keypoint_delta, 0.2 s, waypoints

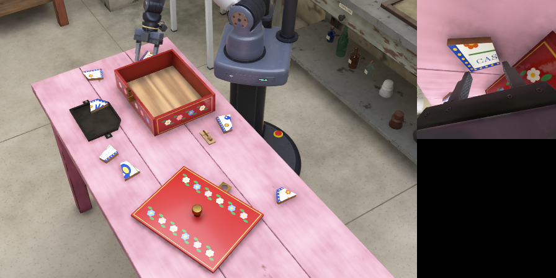R -274 1339 1759, -19 85 -50, 93 0 -36, 63. Base. Camera 1363, -1 72 70, 100 1 0

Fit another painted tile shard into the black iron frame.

R501501501499501499499501499 B500500500
